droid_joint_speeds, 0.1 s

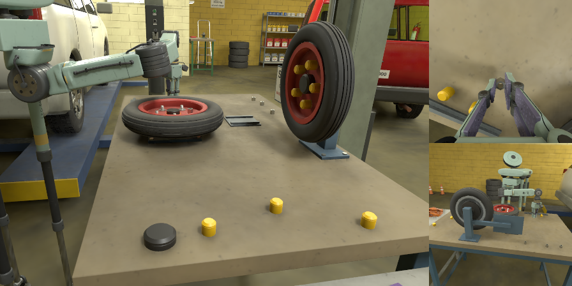R joints -7 101 -83 95 -79 96 52, 529 433 47, 0 1 -100, 77 -64 0, 16. Torso joints 618. Base. Camera 885 -872 357, -12 93 -35, 99 14 3

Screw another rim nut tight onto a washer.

[-0.08, 0.21, 0.28, -0.24, 0.20, 0.36, -1.37, 0.91, 0.000, 0.000, 0.000, 0.00]
